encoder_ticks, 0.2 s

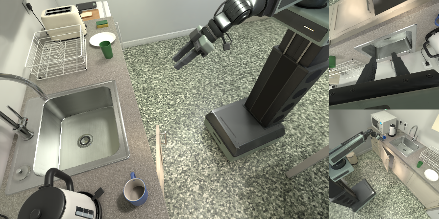R joints -14 24 -28 -51 40, 758 75 1041, 70 -20 -69, 29 96 0, 40. Torso joints 884. Camera 1006 592 1473, -21 -58 -79, -92 38 -4
1894,24,1731,1469,2507,40,884

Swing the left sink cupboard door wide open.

1893,23,1726,1471,2510,40,856
